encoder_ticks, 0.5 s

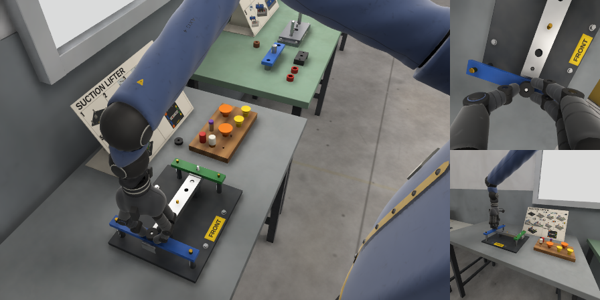R joints 106 -3 -114 102 -63 11 -16, 613 211 104, 0 -1 -100, -87 -50 0, 20, tips 0 -21 176, 15 20 178, -15 21 177. Torso joints 756. Base. Camera 180 466 856, 43 -56 -71, -79 -61 0
3256,2015,745,3211,1336,2168,1868,20,0,-21,176,15,20,178,-15,21,177,756,0,0,2048

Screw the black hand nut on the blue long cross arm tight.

3205,2037,805,3201,1262,2141,2464,5,0,1,166,15,2,171,-15,3,171,755,0,0,2048
